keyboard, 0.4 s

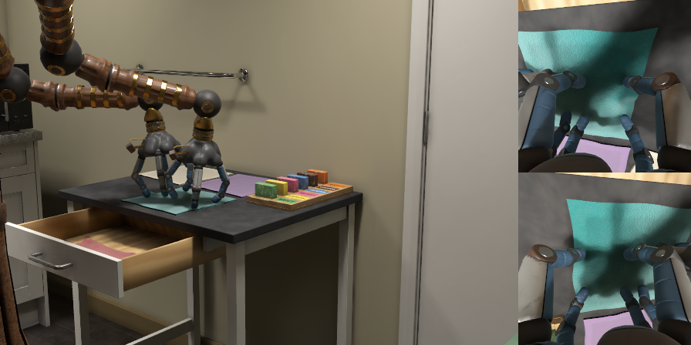R -192 478 1994, -15 98 13, -6 -14 99, 100, tips 0 -60 179, 60 0 179, 0 60 179, -60 0 179. L -289 478 2080, 15 98 -13, -99 14 -8, 99, tips 0 59 179, 59 0 179, 0 -59 178, -59 0 179. Base. Camera 1327, 0 20 98, 100 0 0

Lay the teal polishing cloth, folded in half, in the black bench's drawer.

R> d1 s1 x33 thumb 0 15 -4 index -21 0 -5 middle 0 -21 -5 ring 21 1 -5 L> x25 thumb 0 -13 -3 index -16 0 -3 middle 0 16 -3 ring 18 0 -4
